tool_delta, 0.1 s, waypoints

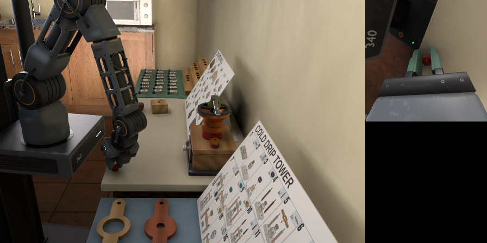R -199 522 838, -35 88 33, 81 11 57, 21. Base. Camera 547, 1 41 91, 100 -3 0

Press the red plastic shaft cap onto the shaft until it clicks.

R500500500500500500479 B500500499
